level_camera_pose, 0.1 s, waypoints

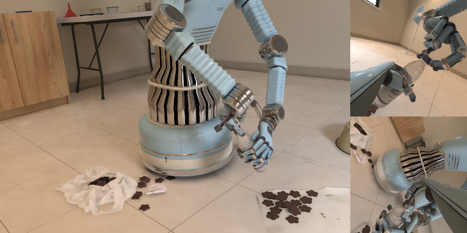R 184 411 1015, 47 87 17, -28 -3 96, 49, tips 16 56 128, 26 122 127, 6 122 127, -9 63 71, -20 60 62. L 208 512 1031, -85 52 -2, -4 -2 100, 18, tips 16 -63 127, 25 -102 127, 7 -92 128, -11 -108 123, -28 -126 107. Camera 739, -2 32 95, 100 7 0
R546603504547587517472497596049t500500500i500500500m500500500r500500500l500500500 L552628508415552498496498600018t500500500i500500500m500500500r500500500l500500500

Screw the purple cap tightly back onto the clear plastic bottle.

R547602505541590513426524563049i500501500r500500499l501500500 L552628508415553498495497600002t500485498i499509499m499507498r500501500
